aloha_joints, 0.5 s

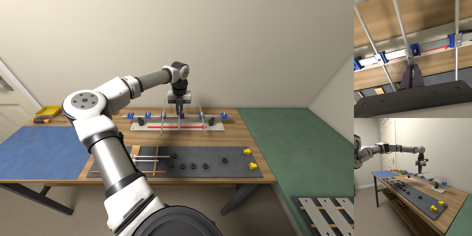R joints -46 108 92 91 71 87 -44, 783 -12 933, -1 -1 -100, -1 -100 1, 6. Torso joints 569. Base. Head 0 42. Camera 254 0 1368, 74 0 -67, 0 -100 0
[-0.797, 1.892, 1.612, 1.592, 1.242, 1.523, -0.769, 0.06, 0.569, 0.000, 0.000, 0.000, 0.002, 0.731]

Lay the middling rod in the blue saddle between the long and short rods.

[-0.776, 1.885, 1.620, 1.589, 1.245, 1.512, -0.795, 0.00, 0.569, 0.000, 0.000, 0.000, 0.002, 0.731]
